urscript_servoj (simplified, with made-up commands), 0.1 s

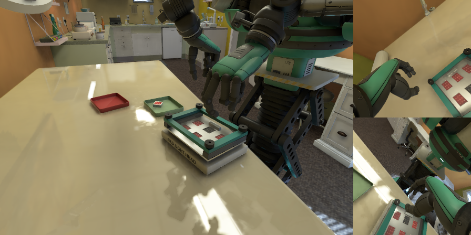R joints 116 28 -120 98 -40 91 55, 353 -96 201, 0 0 -100, -100 -1 0, 34, tips 15 22 124, 24 71 125, 6 72 125, -10 40 66, -21 39 59. L joints 92 54 -91 121 -125 70 -115, 477 117 198, 0 0 -100, -99 14 0, 34, tips 15 -22 124, 24 -71 125, 6 -72 125, -10 -40 66, -22 -39 59. Torso joints 306. Base. Camera 780 372 380, -51 -72 -47, -82 58 1
right: servoj([2.0327, 0.4897, -2.0879, 1.7027, -0.6961, 1.5804, 0.9553])
right: rq_move(164)
right: set_thumb([0.015, 0.022, 0.124])
right: set_index([0.024, 0.071, 0.125])
right: set_middle([0.006, 0.072, 0.125])
right: set_ring([-0.010, 0.040, 0.066])
right: set_little([-0.021, 0.039, 0.059])
left: servoj([1.6092, 0.9479, -1.5900, 2.1198, -2.1806, 1.2283, -2.0027])
left: rq_move(165)
left: set_thumb([0.015, -0.022, 0.124])
left: set_index([0.024, -0.071, 0.125])
left: set_middle([0.006, -0.072, 0.125])
left: set_ring([-0.010, -0.040, 0.066])
left: set_little([-0.022, -0.039, 0.059])
set_torso([0.306])
set_base([0.000, 0.000, 0.0000])

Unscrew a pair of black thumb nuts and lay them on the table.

right: servoj([2.0318, 0.4874, -2.0876, 1.7002, -0.6958, 1.5805, 0.9549])
right: set_index([0.024, 0.071, 0.126])
right: set_little([-0.021, 0.040, 0.059])
left: servoj([1.6088, 0.9486, -1.5905, 2.1184, -2.1809, 1.2273, -2.0039])
left: rq_move(164)
left: set_index([0.023, -0.071, 0.125])
left: set_little([-0.021, -0.039, 0.060])
set_base([0.000, -0.001, -0.0002])
